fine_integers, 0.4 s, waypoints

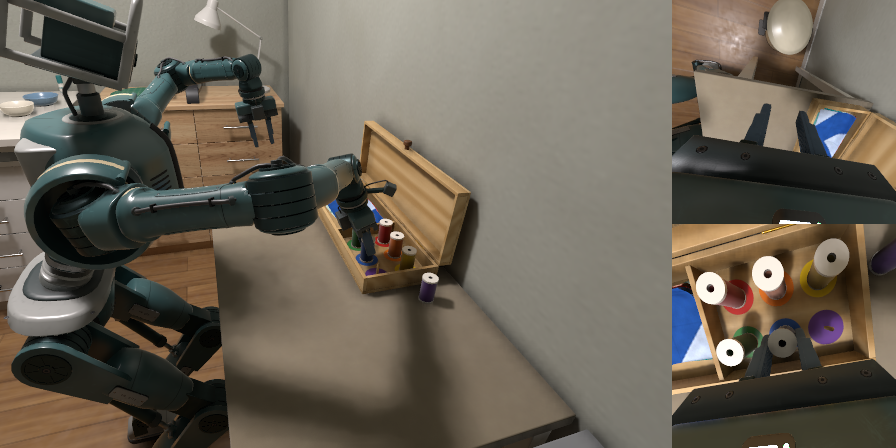R 557 -133 849, 34 0 -94, 1 -100 1, 32. L 385 301 968, 17 0 -98, 98 0 17, 36. Base. Camera 230 -833 1354, 29 81 -51, 95 -30 5
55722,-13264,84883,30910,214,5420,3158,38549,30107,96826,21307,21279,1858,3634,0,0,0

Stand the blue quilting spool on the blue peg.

55722,-13272,84901,30908,215,5396,4158,38563,30105,96819,21308,21280,1853,3634,-5,-3,0
